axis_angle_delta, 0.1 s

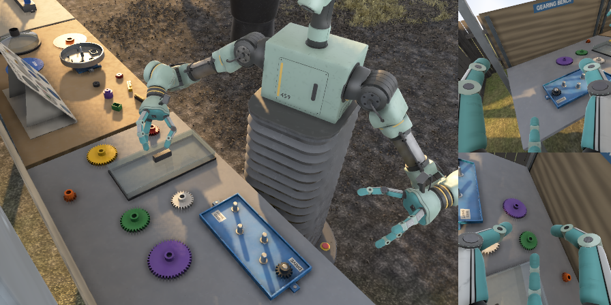R 472 -308 234, 75 46 -49, 54 -84 4, 65, tips 0 -48 147, 32 19 147, -32 19 147. L 407 374 274, 76 -62 -22, -55 -78 31, 142, tips 0 82 147, 71 -41 147, -71 -41 147. Base. Camera 1110 375 1042, -62 -39 -68, -55 84 2

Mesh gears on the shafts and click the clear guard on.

right position: 3.4 0.5 -5.3; rotation: -0.70 0.66 -0.27 13.1; gripper: 4.9; thumb: 0.0 1.2 0.0; index: -0.5 -0.3 0.0; middle: 0.5 -0.3 0.0
left position: 0.0 0.5 0.0; rotation: 0.02 -0.11 0.99 0.5
base: 0.0 0.0 0.0
